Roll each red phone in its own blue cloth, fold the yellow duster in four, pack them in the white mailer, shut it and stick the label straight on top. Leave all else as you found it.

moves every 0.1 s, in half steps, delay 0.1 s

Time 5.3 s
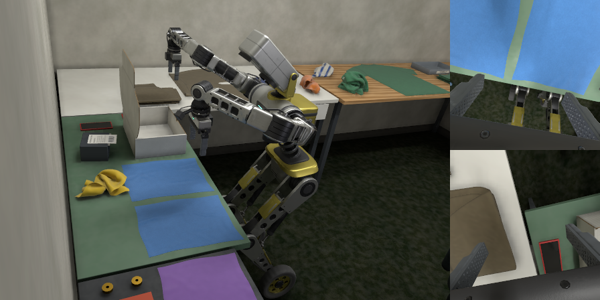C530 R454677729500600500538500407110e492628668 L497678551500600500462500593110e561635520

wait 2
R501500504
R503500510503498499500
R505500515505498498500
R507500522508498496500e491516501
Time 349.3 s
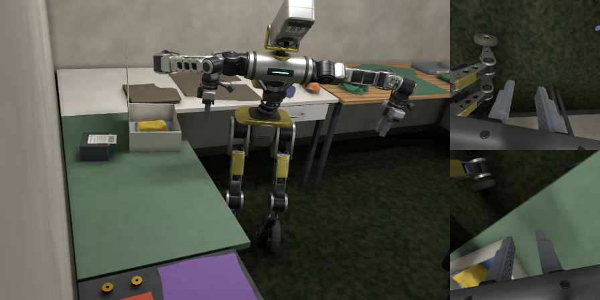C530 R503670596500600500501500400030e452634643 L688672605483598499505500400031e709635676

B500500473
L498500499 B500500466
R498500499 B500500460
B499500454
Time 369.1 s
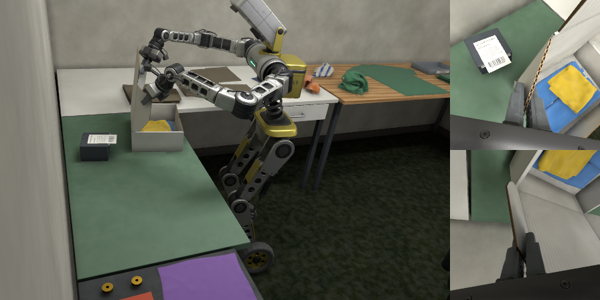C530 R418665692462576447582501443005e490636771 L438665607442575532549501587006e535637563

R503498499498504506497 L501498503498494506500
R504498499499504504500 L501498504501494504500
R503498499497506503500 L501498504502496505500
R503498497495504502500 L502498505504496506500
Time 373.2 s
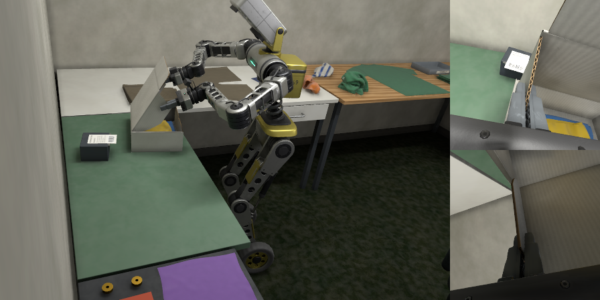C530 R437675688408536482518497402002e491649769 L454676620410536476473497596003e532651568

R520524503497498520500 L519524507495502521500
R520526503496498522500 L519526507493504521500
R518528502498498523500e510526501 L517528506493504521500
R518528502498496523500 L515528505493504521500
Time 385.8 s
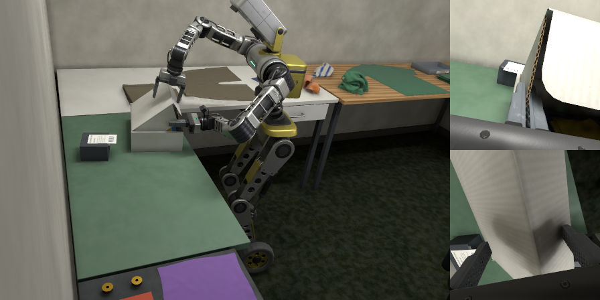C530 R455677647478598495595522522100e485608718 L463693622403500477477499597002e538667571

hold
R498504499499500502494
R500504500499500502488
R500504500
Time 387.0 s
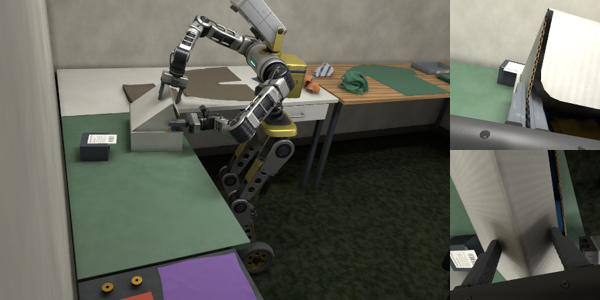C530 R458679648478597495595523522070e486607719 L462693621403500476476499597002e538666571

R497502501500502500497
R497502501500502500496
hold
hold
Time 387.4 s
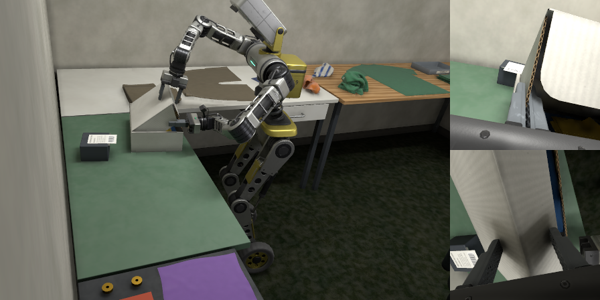C530 R458679648477597494595523521067e486607719 L462693622403500477477499597002e538666571

hold
L501500503502502501510
R500502500 L500500500502500501506
R500502500500500500503 L501500498
hold
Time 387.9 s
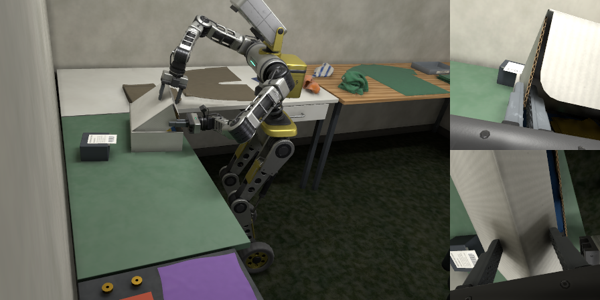C530 R458679648477597495595523521068e486607719 L463693622403500476476498597007e538667571

L500500500500502500508
hold
L501500498
hold
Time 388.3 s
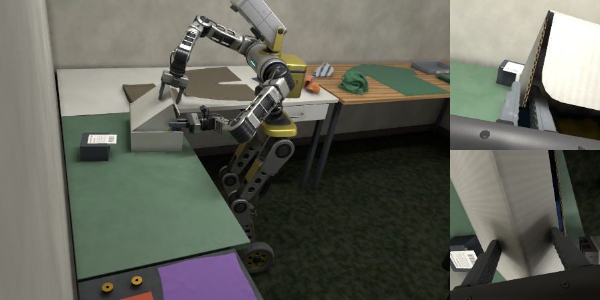C530 R458679648478597495595523521070e486607719 L463693622403500477477498597015e538666571

L501502498
R496502499501500503497 L512502502
R496502499501500503509 L530502506
L540500508
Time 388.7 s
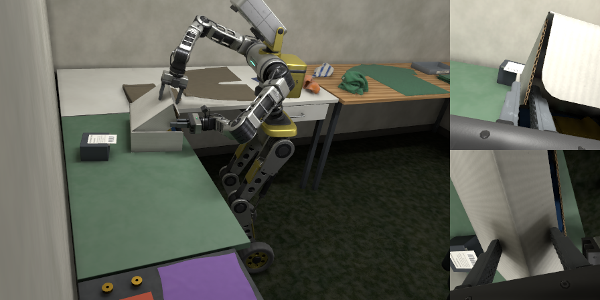C530 R458679648477597495595523522068e486607719 L465693622403500477477498597015e539667571

L542500508
L541502510e506508500
L539500510500500500503e504506501
L530496494
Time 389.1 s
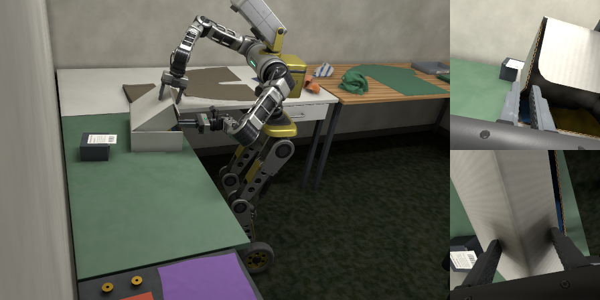C530 R458679648477597495595523522069e486607719 L474693624403500477477498597015e541669570

L520496473
L515496463
L513494462500500500508
L509486457
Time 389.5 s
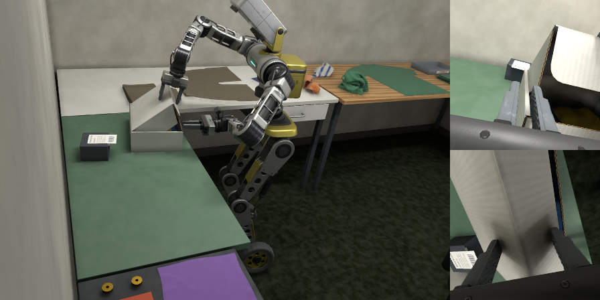C530 R458679648477597495595523522069e486607719 L479692618403500477477498597026e546667566

L504474446500498500505e534456463
L502466441
L503468444500500500500
L503478463
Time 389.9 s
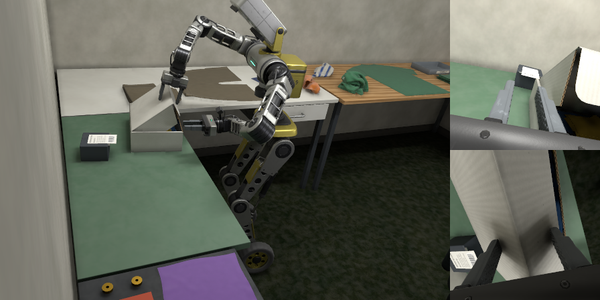C530 R458679648477597495595523522069e486607719 L480686607403500477477498597031e554658558

L499492485
L499500497
hold
hold
R498506499498500506500
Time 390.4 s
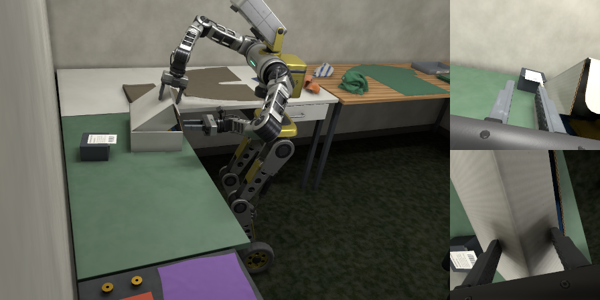C530 R458679648478597495595523522069e486607719 L480684603403500477477498597031e559654556

R500510500497500509497
R502514501498500512504
R504514501497500514500
R501516503497500514500 L497500501
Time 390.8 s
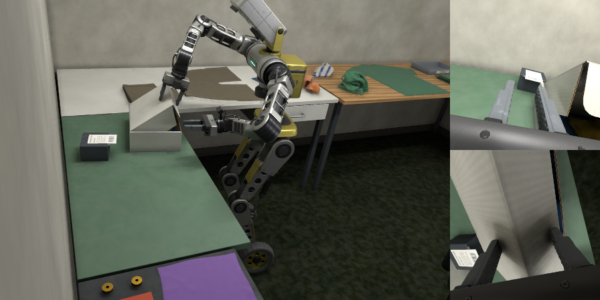C530 R459680648472596494593528521069e486606719 L480684603403500477477498597031e559654556

R501514503498500512507
R503514503498500512500
R502514501496500511497e506488494
R502516501497500509500e505492491
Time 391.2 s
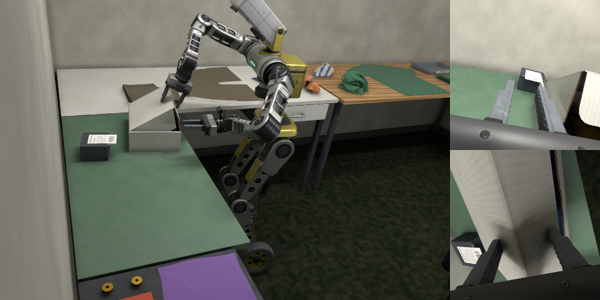C530 R459683648463593492590538521066e486605719 L480684604403500477477498597031e558654556

R504516499499500510500
R504514499499500510500 L501500498
R503514499497500508500
R503514499497500508500
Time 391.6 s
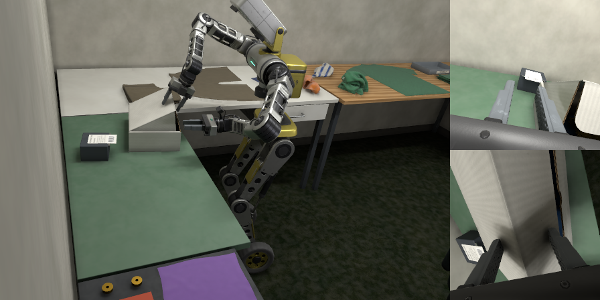C530 R460686649456589490587545520064e487604718 L480684604403500477477498597031e559654556

R502514501499500508503
R502510501
R500504500499500502500
R498502499500500500497
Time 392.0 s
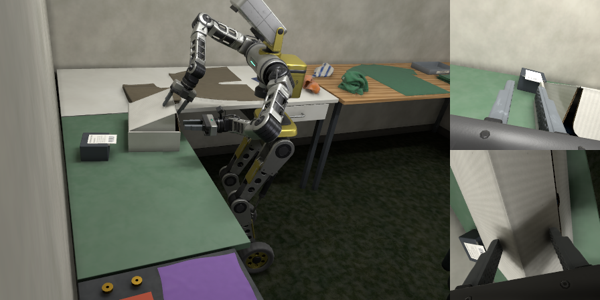C530 R461689649452587489585550519068e487604716 L480684603403500477477498597031e559654556

hold
hold
hold
R496502499500500500496
R496500499500500500490
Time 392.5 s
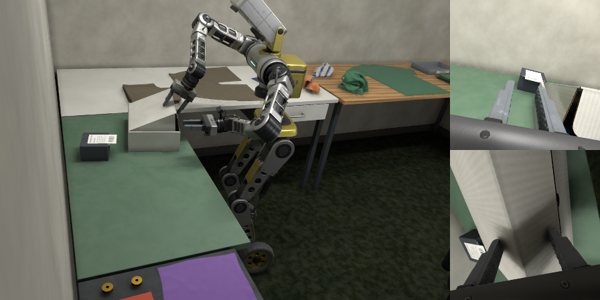C530 R461689649452587489585550519065e487604716 L480684603403500477477498597031e559654556

R494500500499500502495
hold
R496502501500500500497
R496502499499500502492
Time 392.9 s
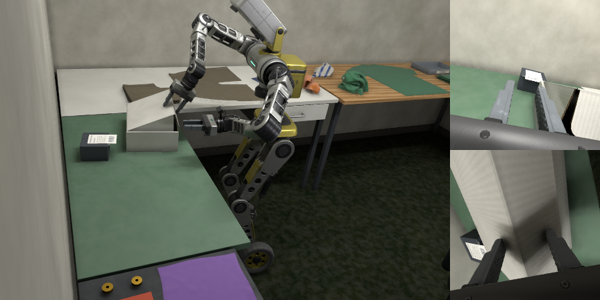C530 R461689649451586489584550519057e487604716 L480684603403500477477498597031e559654556

R496502499499500502495 L499502502
R496502499
hold
R498502499499498502500 L501500498
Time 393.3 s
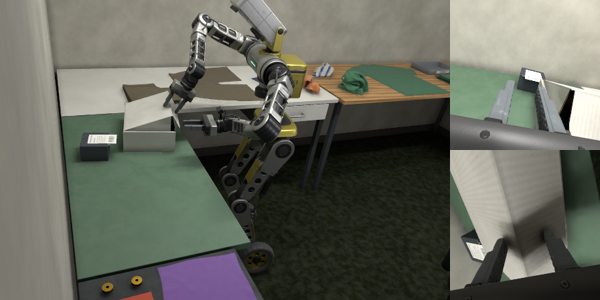C530 R460689648451586489584551519052e487604716 L480684604403500477477498597031e558654556

R498502499
hold
hold
L498500499
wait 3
L491498497503500499500
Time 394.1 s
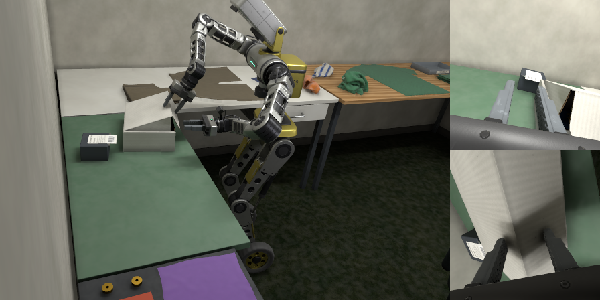C530 R460689648450586488584551519052e487604716 L480684603403500477477498597031e559654556

L479496493506500496496
L465494485510500489500
L450492480514500484495
L435490475517500481500e487466495
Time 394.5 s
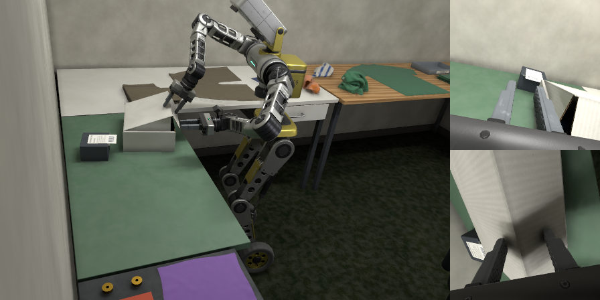C530 R460689648450586488584551519052e487604716 L476683602403505477477495597027e559652555

L425490471521500478496e482462496
L423488472523500476500e481468500
L424488475523500476496e478470501
L428492481523500476500e470474506
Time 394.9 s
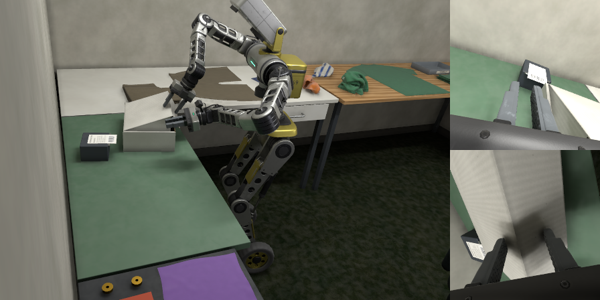C530 R460689648450586488584551519052e487604716 L460681596405523479475484595018e555645554

L434498489523500476497e465474509
L441504500524500475500
L446508508524500475500
L450512514523498476500
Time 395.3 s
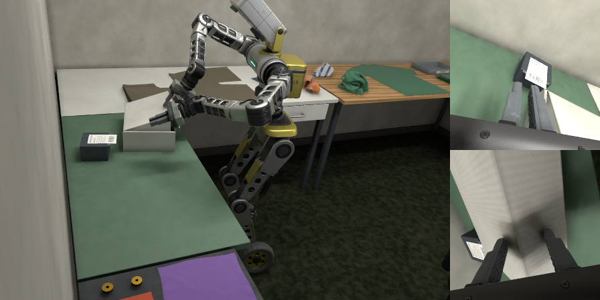C530 R460689648450586488584551519052e487604716 L445680593411543485471473592011e547640556

L453512517523498476497
L455514518523500476500
L453512517525500477500
L453512519523500476500
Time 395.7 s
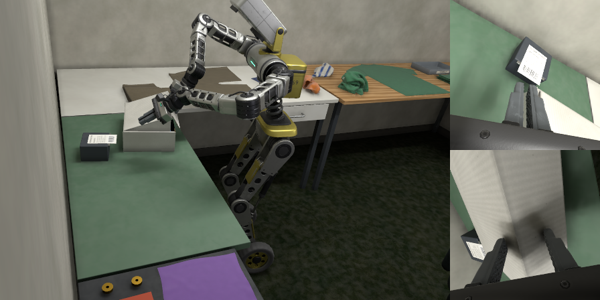C530 R460689648450586488584551519052e487604716 L435683597420560493464463586006e537637561

L453514524523500476494e448484539
L450520533523500476500
L446528544523498476500
L441544558523500478500
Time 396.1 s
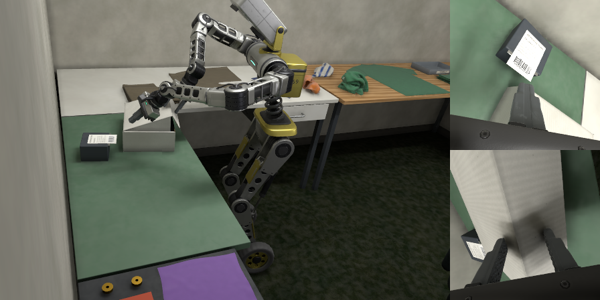C530 R460689648450586488584551519052e487604716 L424686602432573505457455578000e526634570

L439554565519500481500
L446560562516500485500
L456556552510498489500
L470544532504498495500
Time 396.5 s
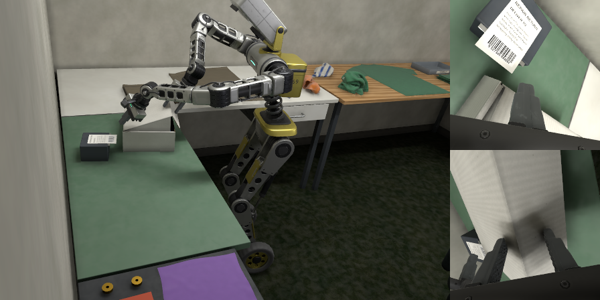C530 R460689648450586488584551519052e487604716 L411696616444581517450451571000e512642590

L482528515
L491514501
L498506499500500500500
L500502500
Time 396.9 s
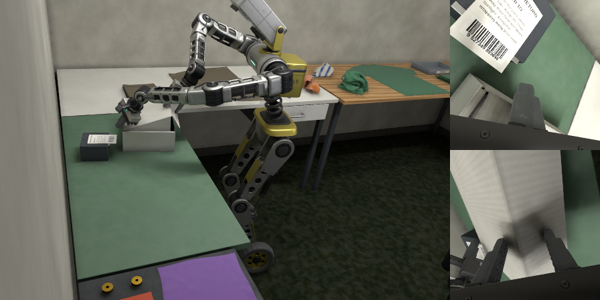C530 R460689648450586488584551519052e487604716 L407703620446582518448450570000e507646602

hold
hold
L503502499
L506502500
L508502501
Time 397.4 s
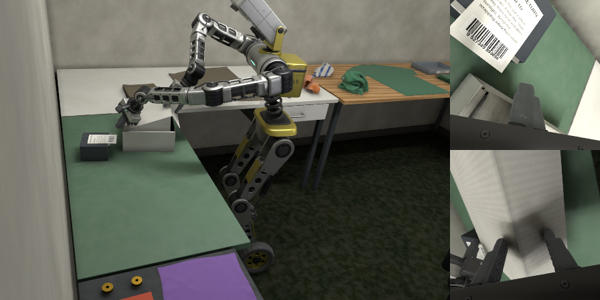C530 R460689648450586488584551519052e487604716 L407703621446582518448450570000e507646602

L510502501
L508502501
L506502500
R498500499 L508502503
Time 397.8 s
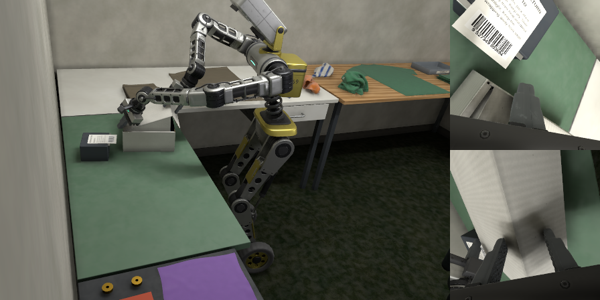C530 R460689648450586488584551519052e487604716 L409703621445582518448450570000e509646598

R498498499 L510502501
L512506502
R496498499 L511506504
R496496499 L509508503
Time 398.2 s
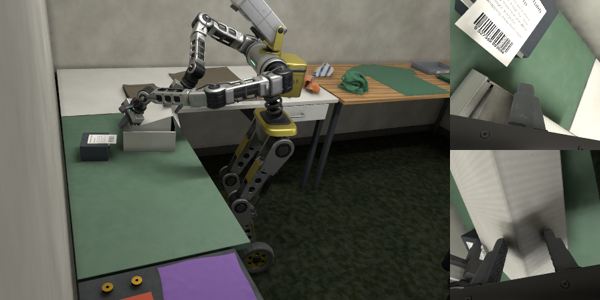C530 R460689649450586489584551519053e487604716 L410703621445581518449450570000e510645596

R496492499 L508510503
R499490497 L508510503
R499492497 L509510503
hold
